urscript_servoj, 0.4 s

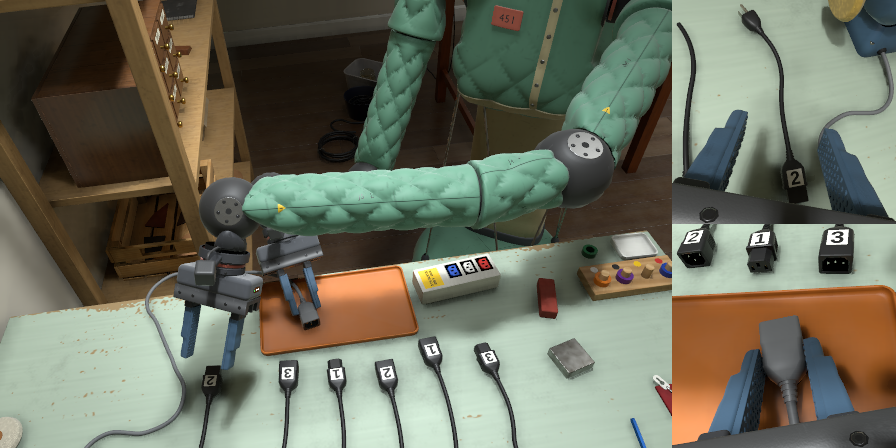R joints 23 7 1 106 -137 86 -35, 851 -185 25, 56 59 -59, 73 -68 1, 30. L joints 82 -4 -79 54 38 -77 -111, 1055 -213 147, 67 9 -74, 14 -99 1, 54. Torso joints 613. Camera 1317 168 799, -61 -36 -70, -46 89 -6
servoj([0.4094, 0.1162, 0.0238, 1.8560, -2.3921, 1.5059, -0.6055]) # right
rq_move(185) # right
servoj([1.4390, -0.0695, -1.3822, 0.9474, 0.6657, -1.3392, -1.9447]) # left
rq_move(130) # left
set_torso([0.613])

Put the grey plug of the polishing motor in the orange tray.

servoj([0.4104, 0.1166, 0.0245, 1.8572, -2.3904, 1.5079, -0.6036]) # right
rq_move(130) # right
